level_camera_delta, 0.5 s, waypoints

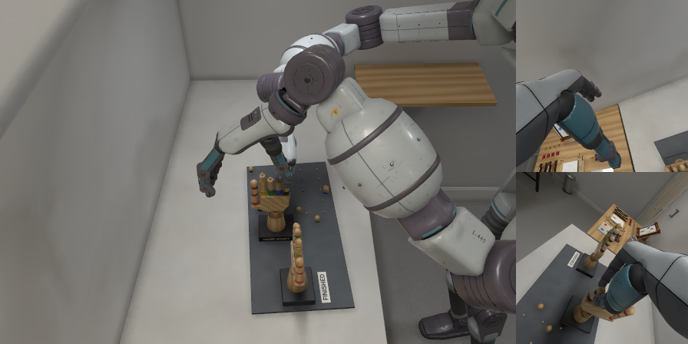R 26 979 987, -1 100 0, -2 0 -100, 6, tips 22 40 153, 24 76 155, 9 56 78. L -53 646 655, 0 100 0, 99 0 13, 119, tips 22 14 152, 30 -130 154, 6 -130 154. Base. Camera 1215, -4 69 72, 100 5 0

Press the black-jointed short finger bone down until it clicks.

R500500500500500500503t500498500i499503500m500499504 L500500500 B500500500
